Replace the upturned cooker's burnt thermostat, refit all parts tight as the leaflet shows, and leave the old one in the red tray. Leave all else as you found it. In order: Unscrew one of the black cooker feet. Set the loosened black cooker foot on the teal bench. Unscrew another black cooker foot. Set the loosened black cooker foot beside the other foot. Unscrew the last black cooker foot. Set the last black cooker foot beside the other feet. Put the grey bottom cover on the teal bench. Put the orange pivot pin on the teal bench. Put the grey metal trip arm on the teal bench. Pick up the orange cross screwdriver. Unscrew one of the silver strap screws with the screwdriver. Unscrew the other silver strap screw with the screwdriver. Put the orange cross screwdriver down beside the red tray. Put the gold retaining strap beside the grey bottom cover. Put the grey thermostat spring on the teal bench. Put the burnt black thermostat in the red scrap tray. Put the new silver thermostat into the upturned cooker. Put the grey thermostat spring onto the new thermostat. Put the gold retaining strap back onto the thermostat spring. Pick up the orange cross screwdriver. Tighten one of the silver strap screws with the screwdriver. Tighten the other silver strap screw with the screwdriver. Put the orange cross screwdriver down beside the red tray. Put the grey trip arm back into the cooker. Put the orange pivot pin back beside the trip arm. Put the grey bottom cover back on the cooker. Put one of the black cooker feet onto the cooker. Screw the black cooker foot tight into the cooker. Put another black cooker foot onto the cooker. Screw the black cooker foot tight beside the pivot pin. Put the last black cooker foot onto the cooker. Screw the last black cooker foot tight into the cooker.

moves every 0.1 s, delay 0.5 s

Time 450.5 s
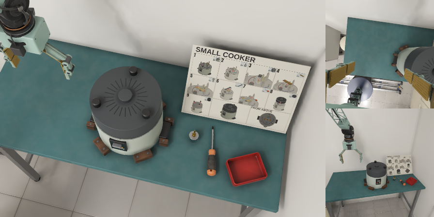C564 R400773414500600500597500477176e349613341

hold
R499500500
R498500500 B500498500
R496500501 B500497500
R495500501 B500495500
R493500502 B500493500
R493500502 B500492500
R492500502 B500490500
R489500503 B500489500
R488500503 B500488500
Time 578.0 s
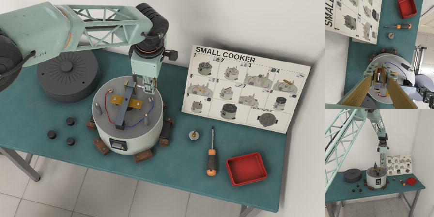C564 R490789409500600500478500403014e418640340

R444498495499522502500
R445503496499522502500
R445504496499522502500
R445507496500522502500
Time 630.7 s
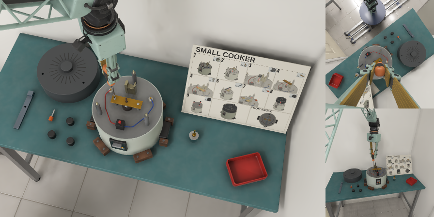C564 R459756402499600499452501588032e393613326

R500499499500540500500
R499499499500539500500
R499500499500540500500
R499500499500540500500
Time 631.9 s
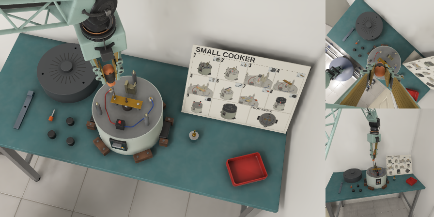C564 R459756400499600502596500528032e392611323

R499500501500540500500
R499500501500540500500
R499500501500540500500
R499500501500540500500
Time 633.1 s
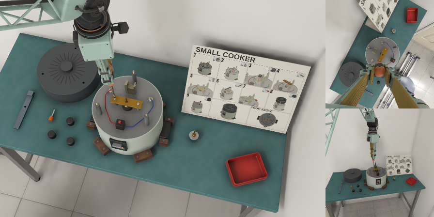C564 R457756401502600500505500400032e389610324

R500500501500537500500
R501499501501523499500
R501500501501509500500
hold
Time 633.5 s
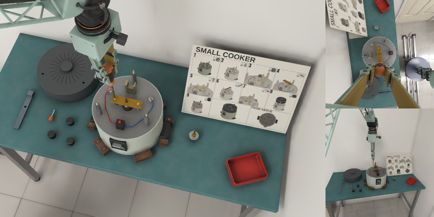C564 R458755402502600499448500415032e390611325

R500500500500500500500
hold
hold
R500500499
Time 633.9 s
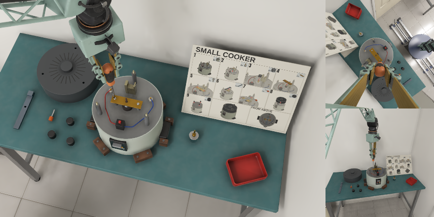C564 R458756402502600498413500450032e390612326

R501501499
R501504499
R500507500500498500500
R499505500500484500500
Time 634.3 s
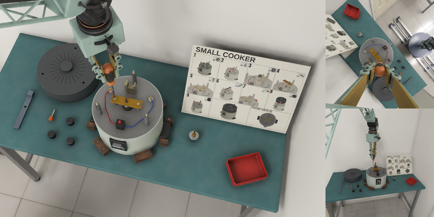C564 R458756402501600498413501451032e390612326

R499503499500468500500
R499503499500461500500
R499502499500460500500
R499503499499459500500
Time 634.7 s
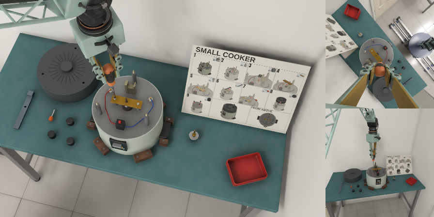C564 R458756402501600499413501451032e391612326

R500503499499459500500
R500503499499459500500
R500503499499459500500
R500503499499460500500
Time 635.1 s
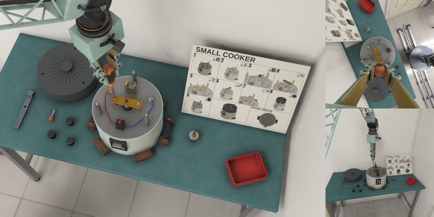C564 R458757401502600500437501422032e390611325

R500502498500460500500
R500503498500459500500
R500503498499459500500
R501502499499460500500
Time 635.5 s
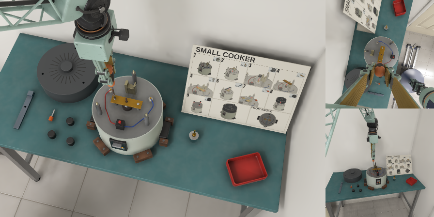C564 R458757401502600501492501400032e390611325

R501502499499460500500
R501502499499459500500
R501502499499459500500
R502503499499459500500
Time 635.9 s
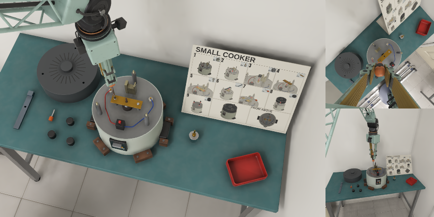C564 R458757400502600502550501414032e390610323

R502503499500460500500
R501502499500460500500
R501502500499459499500
R501502500499459499500
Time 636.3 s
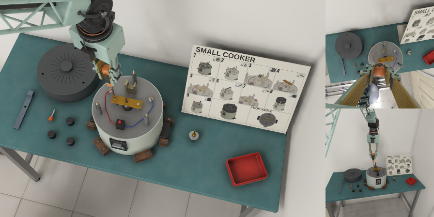C564 R458757400501600502590500457032e391610323

R501502500500459499500
R502503501500460500500
R502503501500460500500
R501502502499459499500
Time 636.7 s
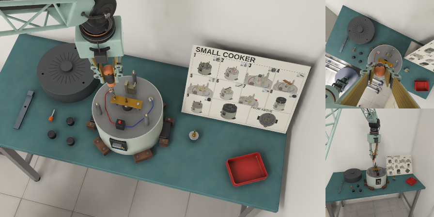C564 R459757400499600503599501515032e392611323

R500502501500459499500
R500502501500459499500
R501503501500460500500
R500502501500460500500
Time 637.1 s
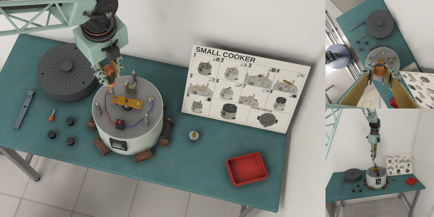C564 R459757400498600502573500569032e393612324

R500502501500459500500
R500502502500459500500
R500502501500462500500
R500502501500476500500
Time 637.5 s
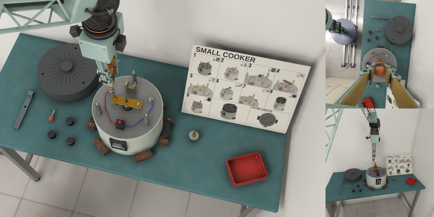C564 R459757401498600500521500598032e393612325

hold
R500503500
hold
R500502499
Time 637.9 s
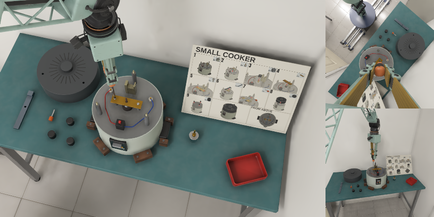C564 R459757401498600499462501592032e393613326

R500499500
R500495500500502500500
R500495499500516500500
R501497499500532500500
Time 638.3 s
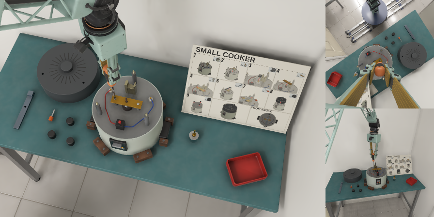C564 R459757402498600498443501582032e393613327

R501500499501539500500
R500500498500540500500
R500499498500540500500
R500499499500539500500
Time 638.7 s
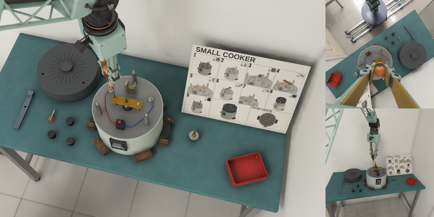C564 R459756402498600498444501583032e393613326

R500499499500539500500
R499500499500540500500
R499500499500540500500
R499499499500540500500
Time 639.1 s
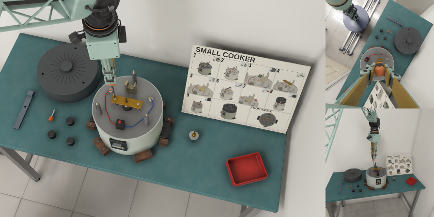C564 R459756401498600500494500600032e393612325

R499499499500540500500
R499500499500540500500
R498500499500540500500
R498500500500540500500
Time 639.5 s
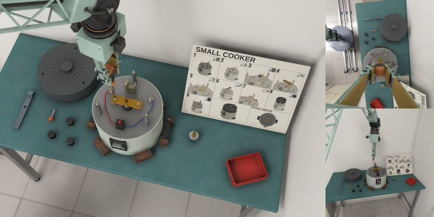C564 R459756400498600501551500586032e393612324

R499500500500540500500
R499500500500539500500
R499500500500540500500
R498500501500540500500
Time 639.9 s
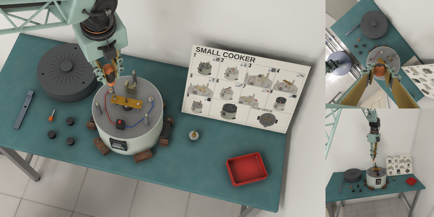C564 R459755400499600502591500542032e392611323

R499500501500540500500
R499499501500540500500
R499499501500540500500
R499500501500540500500
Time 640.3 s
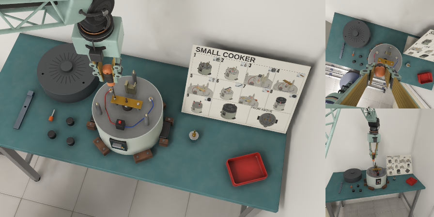C564 R458756400500600502599500484032e391610323

R499500501500540500500
R499500501500540500500
R500500501500540500500
R500500502501540500500
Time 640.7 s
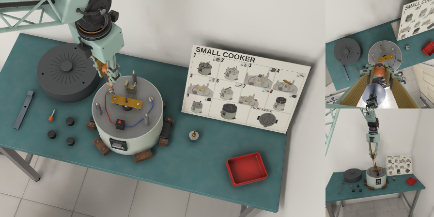C564 R458755400502600502572500430032e390610323

R500500502501540500500
R500499501500540500500
R501500501500540500500
R501500502500540500500
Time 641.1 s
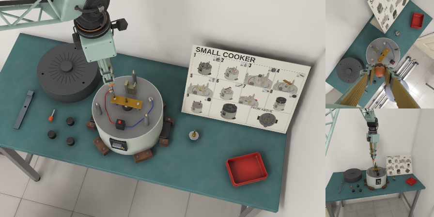C564 R457755401502600500520500402032e389610324

R501500501500540500500
R501500501500537500500
R501500500500523500500
hold
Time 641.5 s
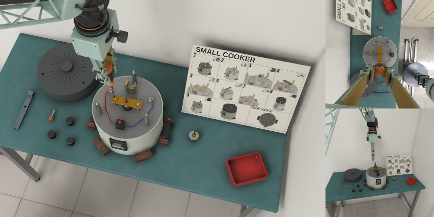C564 R457755401502600500461501408032e389610325

hold
R500499500501500500500
R499499500500501500500
hold
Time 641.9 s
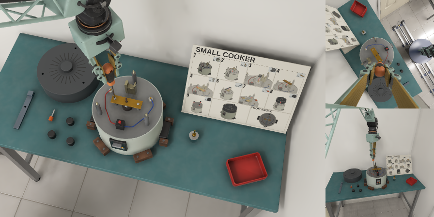C564 R458756402502600498416500445032e390612326

R500500501
hold
hold
R500501500
